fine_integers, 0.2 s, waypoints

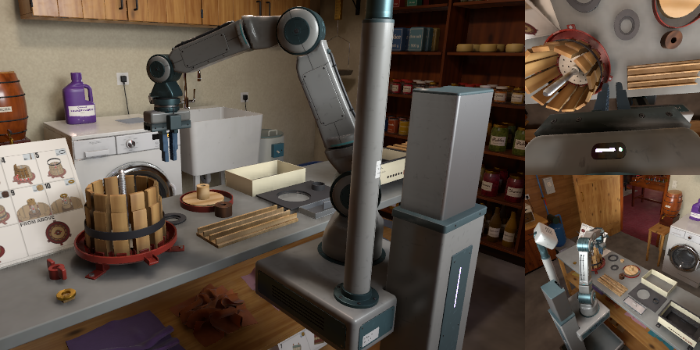R 455 281 996, 0 0 -100, 2 -100 0, 12. Base. Camera -539 772 1265, 74 -61 -28, -63 -78 1
45524,28053,99616,-31377,-286,26,1247,0,0,0

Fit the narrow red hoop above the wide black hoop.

45703,27603,99303,-31380,-12,26,2247,0,-1,0
